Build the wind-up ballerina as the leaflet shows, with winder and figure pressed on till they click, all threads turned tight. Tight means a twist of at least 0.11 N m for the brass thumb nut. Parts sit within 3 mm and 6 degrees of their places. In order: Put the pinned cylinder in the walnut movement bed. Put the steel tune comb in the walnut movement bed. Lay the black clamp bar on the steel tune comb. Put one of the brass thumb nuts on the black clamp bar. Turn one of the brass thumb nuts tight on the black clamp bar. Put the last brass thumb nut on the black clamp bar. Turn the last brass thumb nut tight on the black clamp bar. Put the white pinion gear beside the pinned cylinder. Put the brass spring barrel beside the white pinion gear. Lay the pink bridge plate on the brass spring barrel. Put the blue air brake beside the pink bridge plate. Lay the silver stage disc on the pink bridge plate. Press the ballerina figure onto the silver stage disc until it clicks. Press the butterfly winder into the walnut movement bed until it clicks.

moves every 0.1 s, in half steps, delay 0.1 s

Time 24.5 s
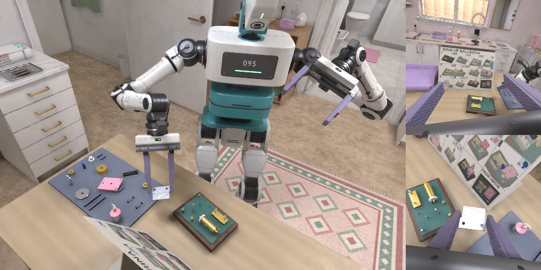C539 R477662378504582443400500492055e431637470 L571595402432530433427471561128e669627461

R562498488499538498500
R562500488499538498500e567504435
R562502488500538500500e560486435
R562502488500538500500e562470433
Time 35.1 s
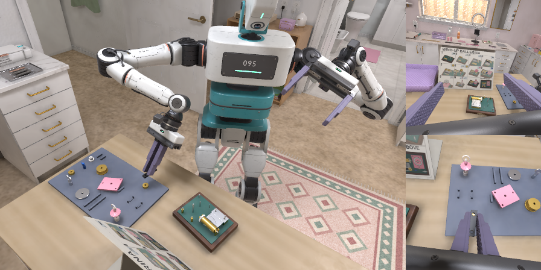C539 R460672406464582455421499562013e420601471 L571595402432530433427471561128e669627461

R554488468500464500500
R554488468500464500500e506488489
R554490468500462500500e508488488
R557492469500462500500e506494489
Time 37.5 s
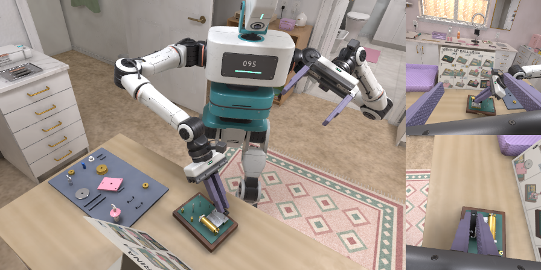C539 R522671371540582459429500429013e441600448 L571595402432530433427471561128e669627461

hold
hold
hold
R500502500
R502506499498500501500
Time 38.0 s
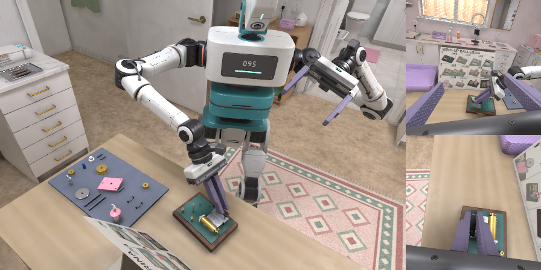C539 R522673371541582459429500429013e441600448 L571595402432530433427471561128e669627461

R502508499
R500508500
R497508499
R499510498
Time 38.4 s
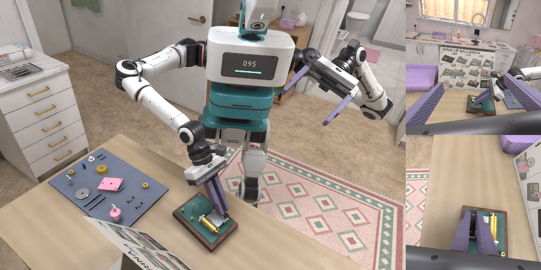C539 R522675371540582459429499429013e441601448 L571595402432530433427471561128e669627461

R500512500
R500514500
R500512500
R500510500
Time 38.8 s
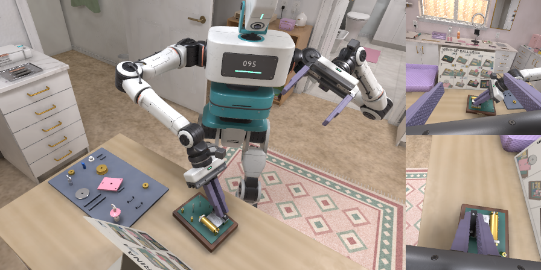C539 R522677371540582459429499429013e441602448 L571595402432530433427471561128e669627461

R500506500
R500504500
hold
hold
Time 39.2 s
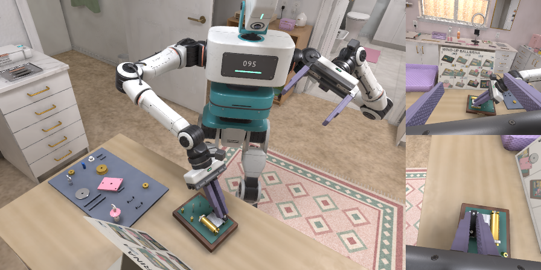C539 R522678371540582459429499429013e441603448 L571595402432530433427471561128e669627461

hold
R500500500500500500510
R500500500500500500506
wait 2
R500492500
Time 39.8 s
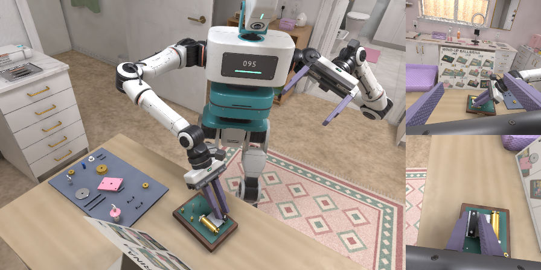C539 R522678371540582459429499429019e441603448 L571595402432530433427471561128e669627461

R498476501
R480460510504496505504
R450452526507490512500
R423458539511484517510
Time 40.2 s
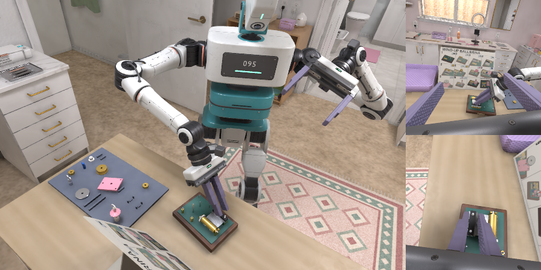C539 R519672373539583461431498428019e438599450 L571595402432530433427471561128e669627461

R408478549514482520500
R399490555516480524512
R395494554516480524500e467482537
R395498554516480524500e470480538
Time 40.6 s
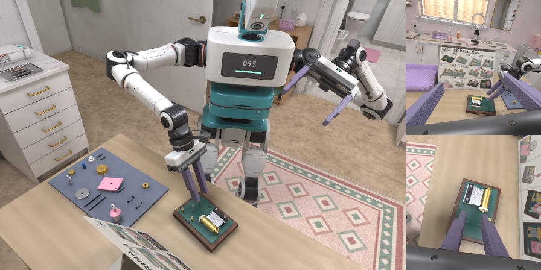C539 R501667382531591472440496420032e432596457 L571595402432530433427471561128e669627461

R395502556516480524500
R395506556517480526500
R393508555517480526500
R396510554516480524503
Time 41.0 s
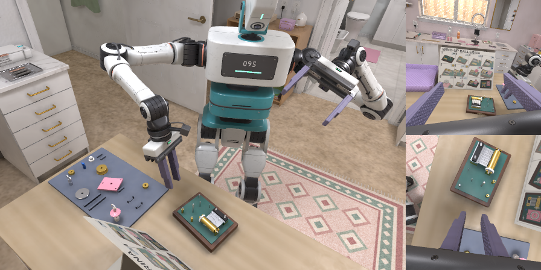C539 R479667393518597486453496412032e425593465 L571595402432530433427471561128e669627461

R401512550516482524500
R421518540514486518500
R450526526509492512500
R474528515505496507500e499498503
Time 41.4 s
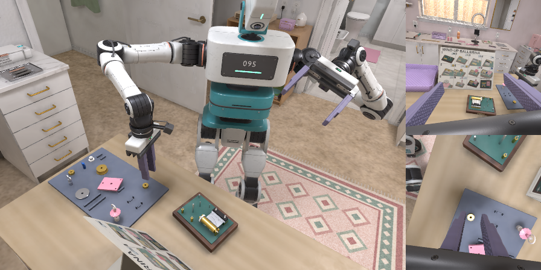C539 R457670404502600498467499406035e420594472 L571595402432530433427471561128e669627461

R490524506501498504500e501500497
R498516501
R500512500
R499506498
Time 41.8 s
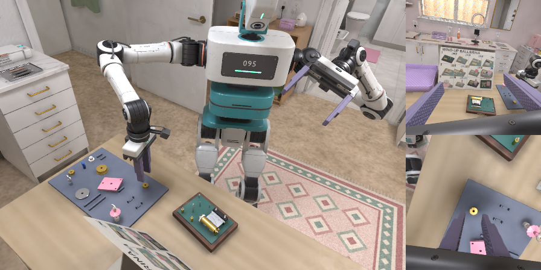C539 R455675406500600500468500405035e420594471 L571595402432530433427471561128e669627461

hold
hold
hold
Re498514501
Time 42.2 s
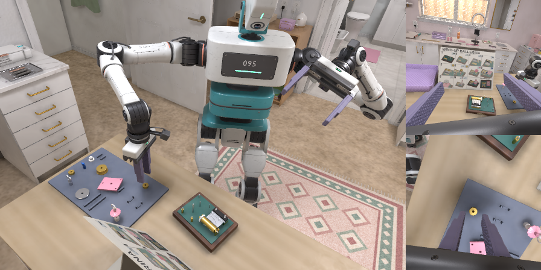C539 R455676405500600499468500405035e421594471 L571595402432530433427471561128e669627461

Re496530501
Re496538501
Re496538501
Re500538500
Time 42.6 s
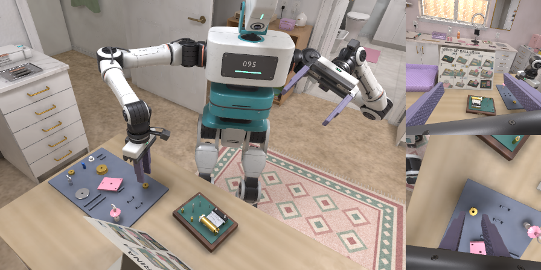C539 R455676405500600500468500405035e420602472 L571595402432530433427471561128e669627461

Re500538500 Le501500504
Re500548504
Re503544501
Re506538498
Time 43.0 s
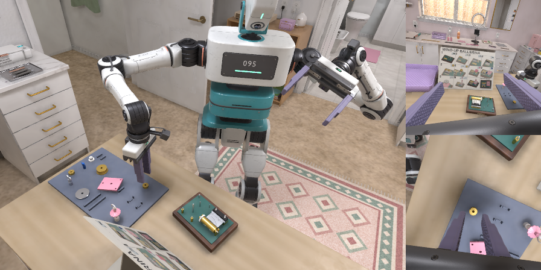C539 R455676406500600499468500405035e420610472 L571595402432530433427471561128e669627461

Re507540497
Re507536497
Re508538499
Re512542497
